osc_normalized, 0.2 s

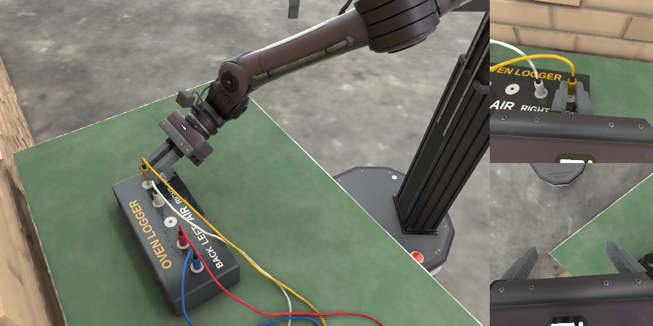R 437 71 287, 0 0 -100, 0 100 0, 110. L 713 412 98, 71 56 -42, 62 -79 0, 11. Camera 507 919 683, 3 -68 -74, -100 -4 0

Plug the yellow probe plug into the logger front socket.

[0.000, 0.000, 0.000, 0.000, 0.000, 0.000, -1.00, 0.003, 0.002, -0.026, 0.000, 0.000, 0.000, 0.99]
